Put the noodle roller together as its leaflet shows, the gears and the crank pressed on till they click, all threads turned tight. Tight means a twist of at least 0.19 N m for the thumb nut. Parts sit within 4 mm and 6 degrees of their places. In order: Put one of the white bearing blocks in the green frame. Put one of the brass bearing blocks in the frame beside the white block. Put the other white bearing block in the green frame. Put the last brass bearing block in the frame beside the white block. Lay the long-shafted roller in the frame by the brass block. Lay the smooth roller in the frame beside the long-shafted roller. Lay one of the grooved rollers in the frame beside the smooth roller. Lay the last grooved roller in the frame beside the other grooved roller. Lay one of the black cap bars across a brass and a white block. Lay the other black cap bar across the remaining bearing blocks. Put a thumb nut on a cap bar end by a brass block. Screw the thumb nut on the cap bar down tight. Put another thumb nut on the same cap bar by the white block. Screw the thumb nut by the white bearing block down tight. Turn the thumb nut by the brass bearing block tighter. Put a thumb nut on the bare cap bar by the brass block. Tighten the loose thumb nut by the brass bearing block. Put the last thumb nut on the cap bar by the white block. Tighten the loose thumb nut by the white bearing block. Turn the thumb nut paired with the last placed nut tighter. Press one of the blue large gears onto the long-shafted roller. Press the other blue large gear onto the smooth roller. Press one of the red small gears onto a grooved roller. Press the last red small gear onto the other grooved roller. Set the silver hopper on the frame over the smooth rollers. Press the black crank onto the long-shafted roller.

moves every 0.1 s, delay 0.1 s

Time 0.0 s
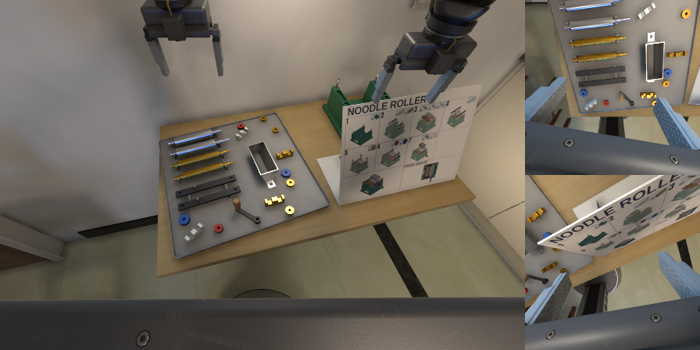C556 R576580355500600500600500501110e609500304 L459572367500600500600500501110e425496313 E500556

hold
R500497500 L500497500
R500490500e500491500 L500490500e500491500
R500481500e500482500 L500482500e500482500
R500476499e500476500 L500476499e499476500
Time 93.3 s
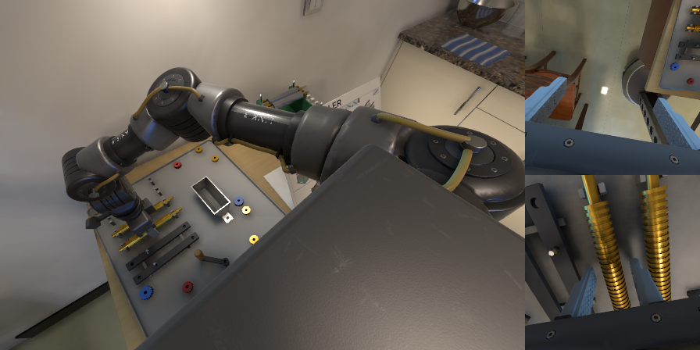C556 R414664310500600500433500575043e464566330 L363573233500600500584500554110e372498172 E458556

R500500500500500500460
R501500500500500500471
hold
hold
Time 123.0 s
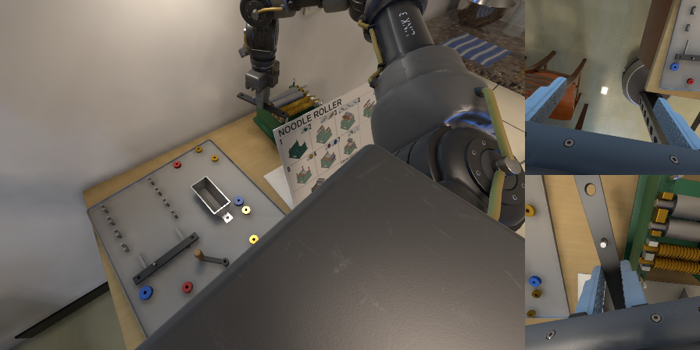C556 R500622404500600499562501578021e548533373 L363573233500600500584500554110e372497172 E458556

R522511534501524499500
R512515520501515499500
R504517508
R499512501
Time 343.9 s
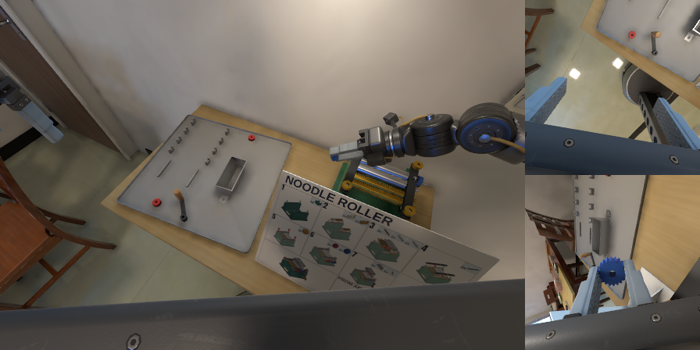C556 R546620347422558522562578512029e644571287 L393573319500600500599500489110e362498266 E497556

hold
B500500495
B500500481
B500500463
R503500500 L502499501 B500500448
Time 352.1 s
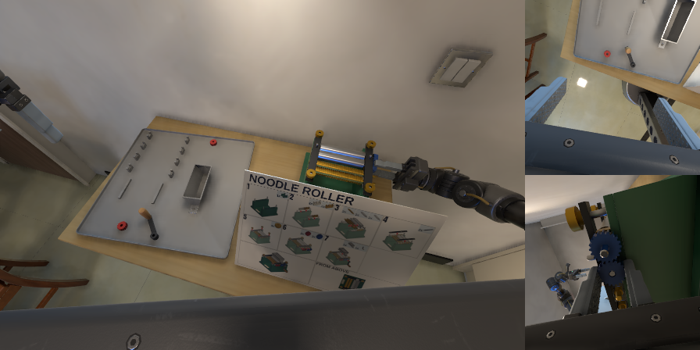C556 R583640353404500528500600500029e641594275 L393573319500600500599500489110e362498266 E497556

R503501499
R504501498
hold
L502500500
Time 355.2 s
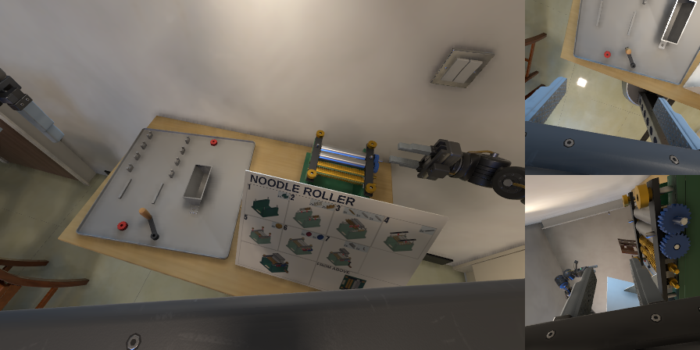C556 R588617349404505529505600497043e651578266 L394573319500600500599500489110e362498266 E497556

R455495481489500479500
R457502481490501479500
R468505485492501483500
R479503490495500488500
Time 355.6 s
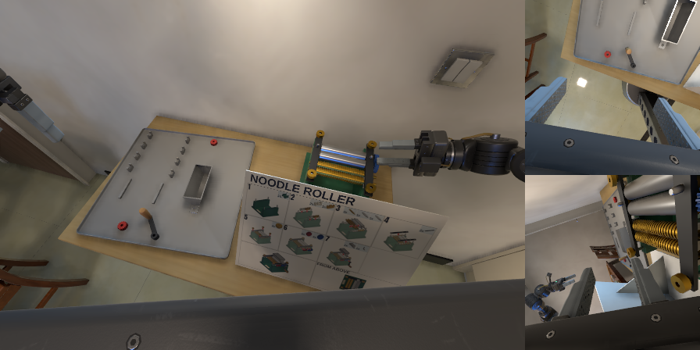C556 R571613342410534527531594484046e654567264 L394573319500600500599500489110e362498266 E497556

R490502495497500494500
hold
hold
hold
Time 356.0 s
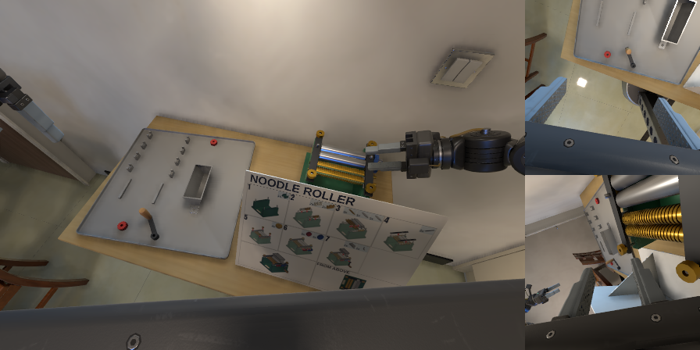C556 R565614339415545525541589479046e654567266 L394573319500600500599500489110e362498266 E497556

R499500500 B500500503
B500500511
B500500524
L499500499 B500500538
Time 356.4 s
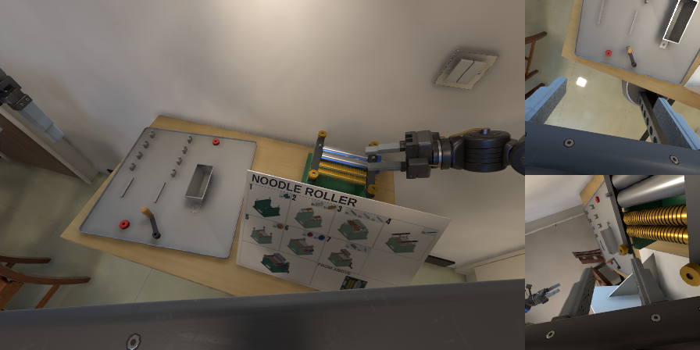C556 R565614340414545525541589479046e654567265 L393573319500600500599500489110e362498267 E497556

R498499500 B500500550
L497500499 B500500560
L498500499 B500500567
R499500500 L499500499 B500500573
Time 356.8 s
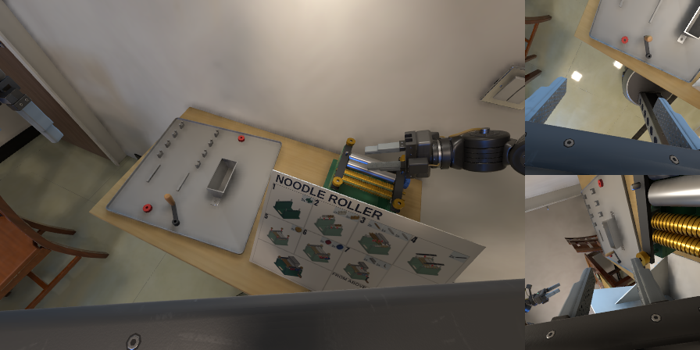C556 R565614340414545525541589479046e655567262 L393573319500600500599500489110e363498269 E497556

B500500577
B501500578
B501500578
B500500575
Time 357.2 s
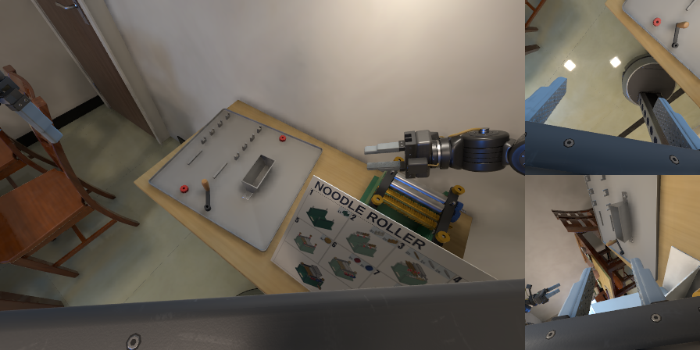C556 R565614340414545525541589479046e655567262 L393573319500600500599500489110e363498270 E497556

B500500568
B500500561
B500500552
R501500500 B500500540
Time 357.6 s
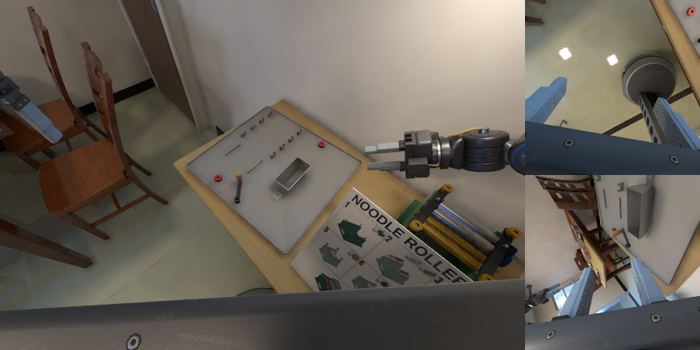C556 R565614340414545525541589479046e655567264 L393573319500600500599500489110e363498268 E497556

B500500529
R502500500 L502500501 B500500515
R502500499
hold
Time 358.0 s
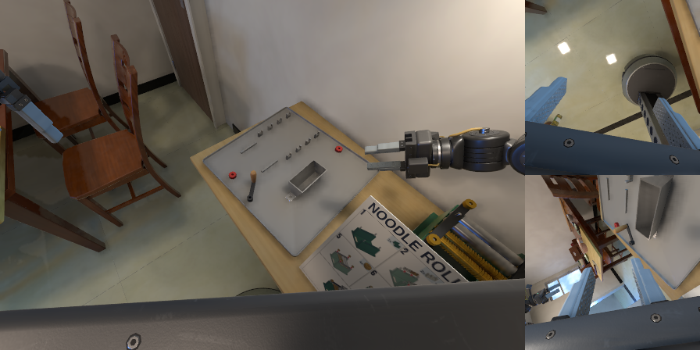C556 R565614340414545525541589479046e654567266 L394574319500600500599500489110e362498266 E497556

hold
R500500500
hold
hold
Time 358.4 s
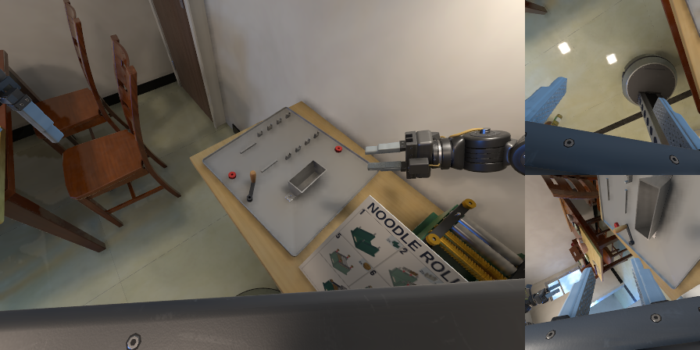C556 R565614339414545525541589479046e654567266 L393573319500600500599500489110e362498266 E497556

hold
hold
R501506508498500496500
R501513517496501491500
R502523531493502484500
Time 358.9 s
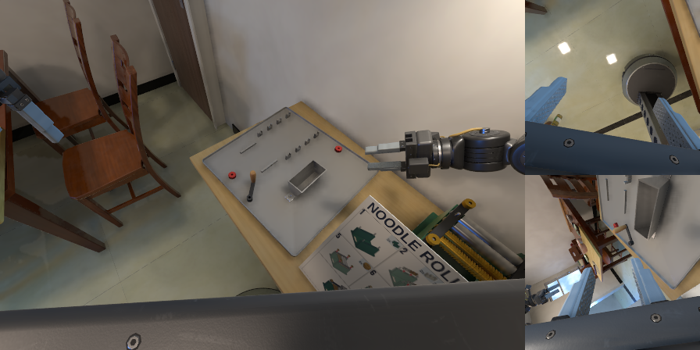C556 R565615340415547525542588478046e653568267 L393573319500600500599500489110e362498266 E497556

R503532542490503478500
R504538551488503474500
R505540555487504471500
R506540556487505469500e441495581
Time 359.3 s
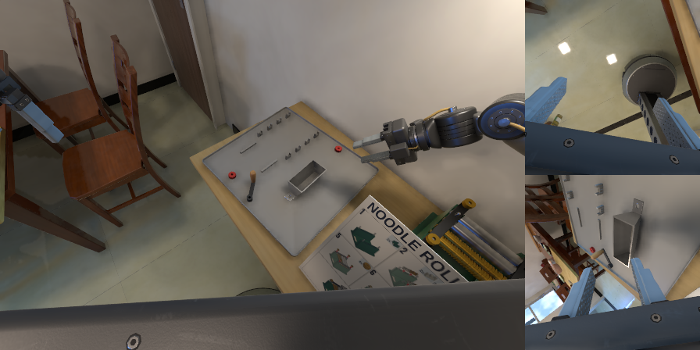C556 R566627356432570520563571467046e643575287 L393573319500600500599500489110e362498266 E497556

R506539555487505469500e433482578
R506535550489505471500e430472569
R507532546491505472500e423470561
R508527539493504476500e421477548
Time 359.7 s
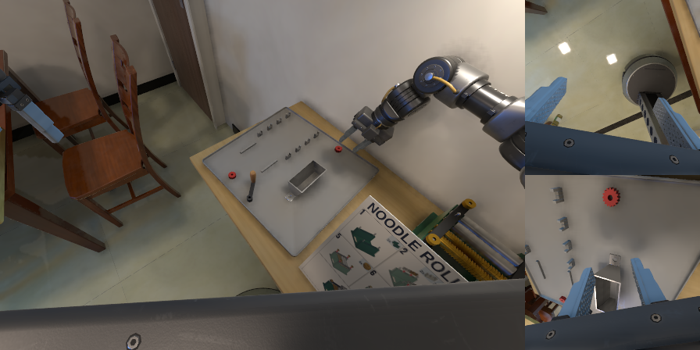C556 R568643377465593508581535453046e618570317 L393573319500600500599500489110e362498266 E497556

R506521530496503482500e430487535
R505518522497503486500e436495523
R505519517497503489500e432506517
R503518515498502491500e431514511
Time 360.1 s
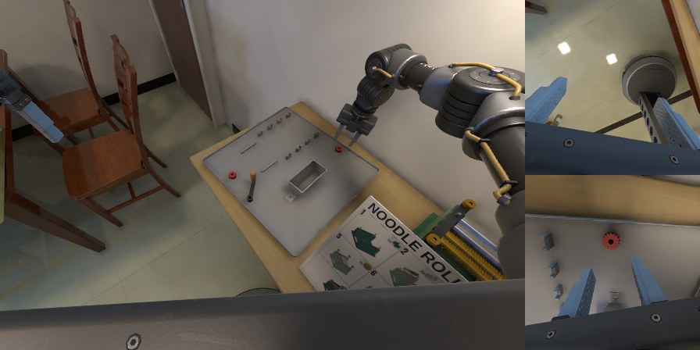C556 R571652389491600501585509448046e589564332 L394574319500600500599500489110e362498266 E497556

R501519511500501494500e447520504
R500515507e468519499
Re486511499
R501503501
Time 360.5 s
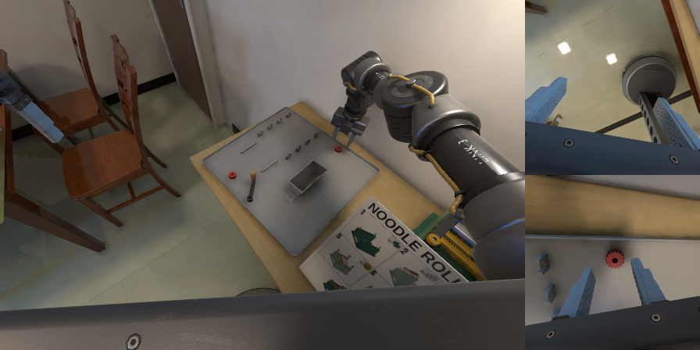C556 R572659394499600500584501446046e568570334 L394574319500600500599500489110e363498266 E497556

hold
hold
hold
hold
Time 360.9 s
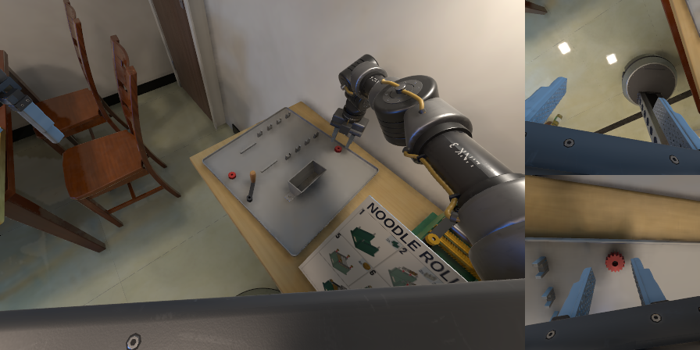C556 R571660394499600500584501446046e566572334 L393574319500600500599500489110e362498266 E497556

R500500500
R500500500
hold
hold
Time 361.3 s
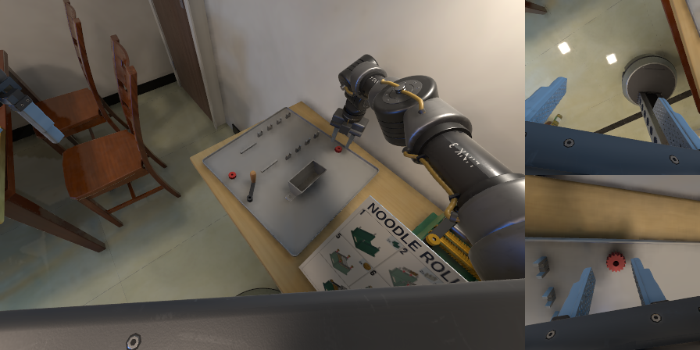C556 R571660394499600500584501446046e566572334 L393574319500600500599500489110e362498266 E497556

R500504499
R500509497500499499500
R501515496
R501517497
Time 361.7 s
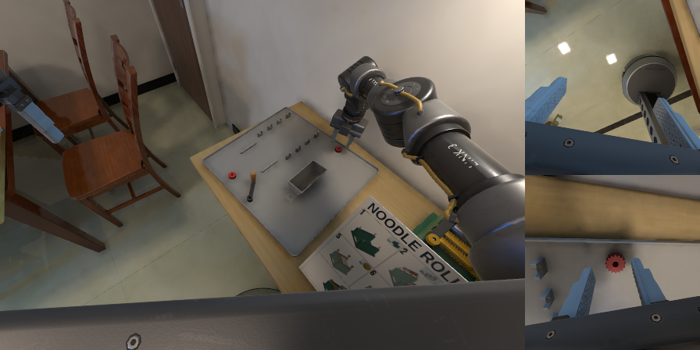C556 R571661394500600500584500446046e566573334 L393574319500600500599500489110e362498266 E497556

R501515498
R500510499
R500506500
R500502500
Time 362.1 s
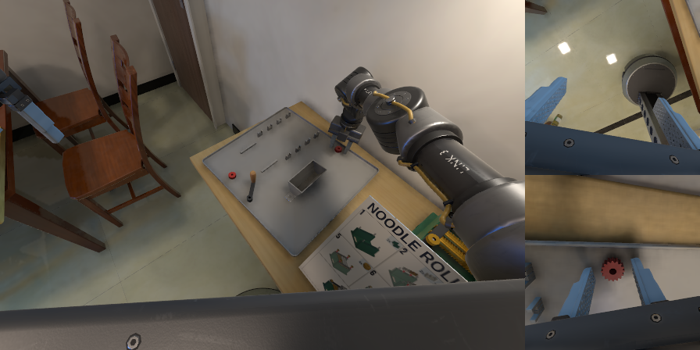C556 R571667393500600500585500447046e565577333 L393574319500600500599500489110e362498266 E497556

R500500500500500500500
R500500500500500500460
R500500500500500500460
R500499500500500500460
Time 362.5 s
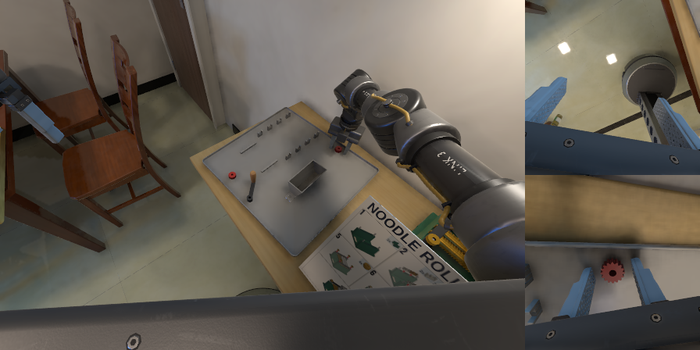C556 R571668393500600500585500447046e565577333 L393574319500600500599500489110e362498266 E497556

R501499500500500500461
hold
R500500500
hold
